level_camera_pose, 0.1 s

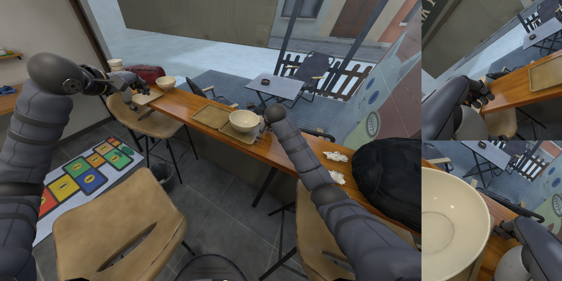R 258 477 526, -11 99 8, 61 1 79, 94, tips 15 -7 123, 21 97 126, 4 106 126, -12 107 122, -28 105 102. L -236 242 436, 7 93 36, -20 37 -91, 60, tips 15 -9 124, 21 -85 125, 4 -84 125, -12 -85 122, -28 -87 109. Base. Head 0 45. Camera 1495, 0 71 71, 100 0 0
R564619382489599508561501579094t500500500i500500500m500500500r500500500l500500500 L441561359507593536480537409060t500500500i500500500m500500500r500500500l500500500 B500500500 E500500

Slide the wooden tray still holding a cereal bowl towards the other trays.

R557619386489599508561501579093t502500500i501499500 L441561359508593536480537409060
